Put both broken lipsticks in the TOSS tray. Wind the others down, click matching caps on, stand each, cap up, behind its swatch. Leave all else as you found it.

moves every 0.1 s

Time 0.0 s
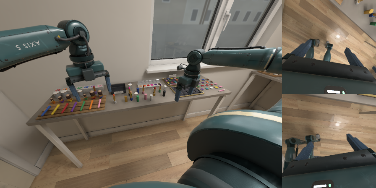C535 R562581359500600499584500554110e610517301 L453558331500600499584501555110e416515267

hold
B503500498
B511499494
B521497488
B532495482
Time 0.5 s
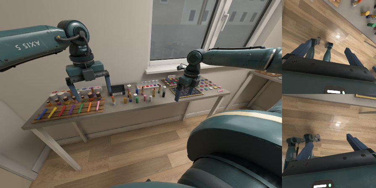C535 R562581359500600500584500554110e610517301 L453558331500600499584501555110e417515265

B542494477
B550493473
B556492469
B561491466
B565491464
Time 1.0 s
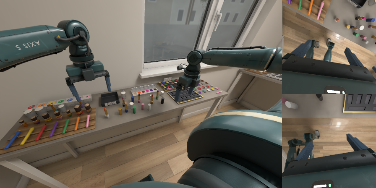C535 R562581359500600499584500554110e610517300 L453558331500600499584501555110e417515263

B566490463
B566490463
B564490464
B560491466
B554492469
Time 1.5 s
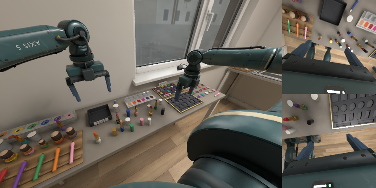C535 R562581358500600499584500554110e611516300 L453558331500600499584501555110e418515263

B548494473
B539495478
B530496484
B519497489
B509499495
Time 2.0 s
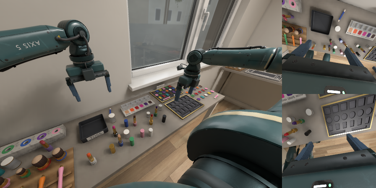C535 R562581358500600499584501554110e610516301 L453558331500600499584501555110e417515267

hold
hold
hold
hold
hold
hold
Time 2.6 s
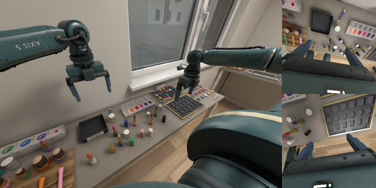C535 R562581359500600499584500554110e610517301 L453558331500600499584501555110e417515267

L486508493500497500460
L471516487500494500460
L461522482500493500460
L459523481500493500460
L459524480500493500460
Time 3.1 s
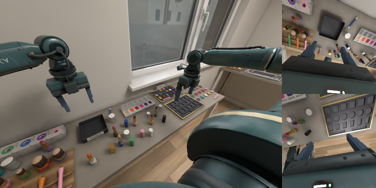C535 R562581359500600499584501554110e610517301 L436568323500600499577501563072e402519259

L458524480500493500460
L457524480500493500464
L457524480500493500500
L458523480500493500500e476510470
L458523480500493500500e479509471
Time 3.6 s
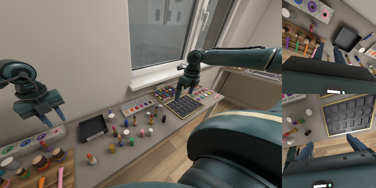C535 R562581359500600499584500554110e610517301 L415580313500600500569500572032e386526244

L458524481500494500500
L459524481500494500500
L463521483500493500500
L470517486500493500500
L482509492
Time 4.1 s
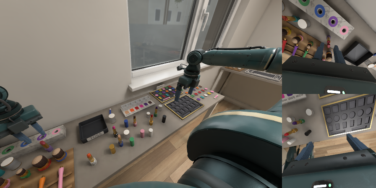C535 R562581359500600499584500554110e610517301 L394592303500600500559500581032e378532230

L494503497
hold
hold
L504514501
L506528502
L504534501
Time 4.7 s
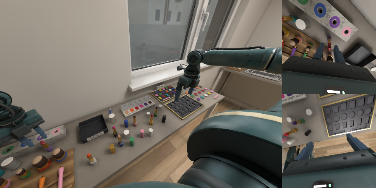C535 R562581359500600499584500554110e610517301 L394598303500600500559500581032e378535230

L501530501
L500520500
L500508500
hold
L500500500
L500500500500499500468
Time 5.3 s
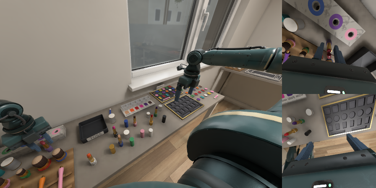C535 R562581359500600499584500554110e610517301 L395607303500600500559500581032e378539231

hold
L500500500500500500500
hold
hold
hold
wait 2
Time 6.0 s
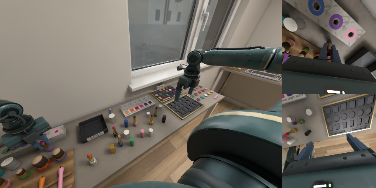C535 R562581359500600499584500554110e610517301 L395607303500600500559500581014e378539231

L500482500e500489498
L501464500e501480499
L506454503
L514456507
L527470514
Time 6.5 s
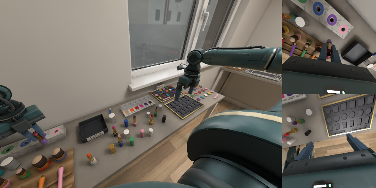C535 R562581359500600499584500554110e610517301 L398590305500600500559500581014e379530232

L540487521
L547498524
L548501525
L547504525
L544508523
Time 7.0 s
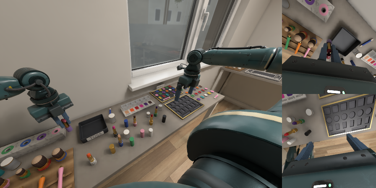C535 R562581359500600499584500554110e610516301 L421587317500600499559501581014e390529249

L532519516
L517526509e510509513
L506520503
L501507501
hold
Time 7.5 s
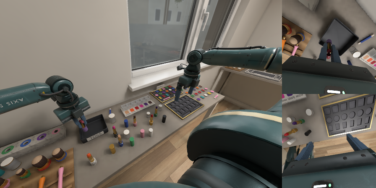C535 R562581359500600499584500554110e610517301 L431596322500600500559500581014e395532256

hold
L500506500500499500500
L500512500
L500518500
L500520500
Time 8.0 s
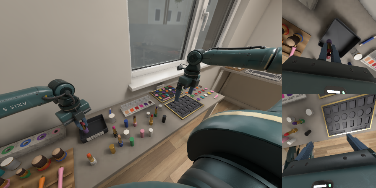C535 R562581359500600499584500554110e610517301 L431600322500600500558500582014e395535257

L500518500
L499513500
L500508500
L500505500
L500504500
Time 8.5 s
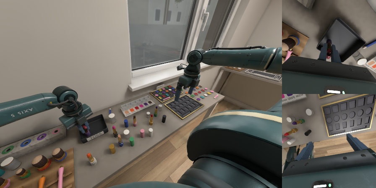C535 R562581359500600499584500554110e610517301 L430606322499600500558500582014e395538257

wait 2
L500502500
L500501500
L500500500
L500500500500500499516
hold
L500500500500500500500
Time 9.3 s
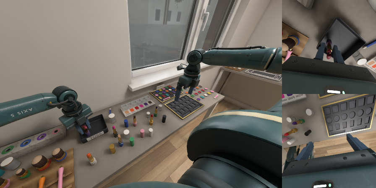C535 R562581359500600499584500554110e610517301 L431606322500600500558500582030e395538257

hold
hold
hold
L500483500
L498466499500497500500
L490461494500490500500
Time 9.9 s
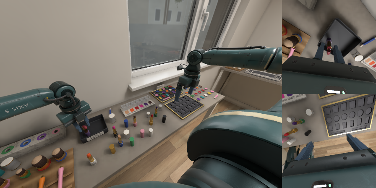C535 R562581359500600499584500554110e610517301 L430599322500600500556500583030e395534256

L480466487500484500503
L468479480500480500500
L460492476500480500500
L457500474500480500500
L457502474500480500500e480497465
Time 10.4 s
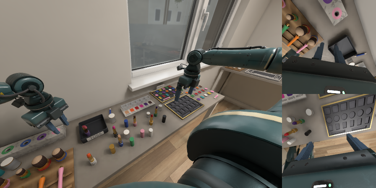C535 R562581359500600499584500554110e610517301 L413589311500600500525500597033e384529242

L457502474500480500500
L457501473500480500500
L457502473499480500500
L456502474499480500500
L456501474500480500500
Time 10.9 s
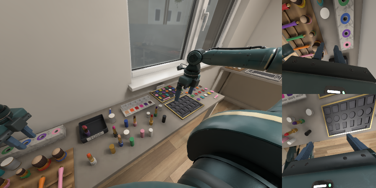C535 R562581359500600499584501554110e610517301 L390590297500600500487500599033e376530223

L456501474500480500500
L457502473500480500500
L458503474500480500500e496502474
L464505478500480500500e498500479
L472507483500482500500
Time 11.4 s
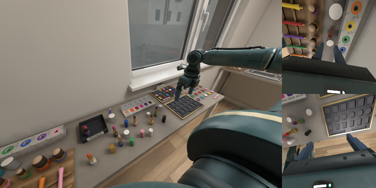C535 R562581359500600499584500554110e610517301 L367592283500600501451500587033e373532208

L485506491499489500500
L495502497
hold
hold
L500514501500500500494
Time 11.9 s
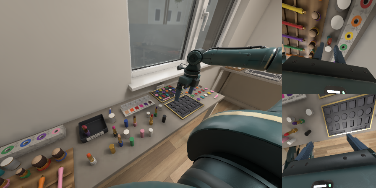C535 R562581359500600499584500554110e610516301 L363593281500600500443500582031e373532207

L501527501
L501532501
L500528501
L500518500
L500507500
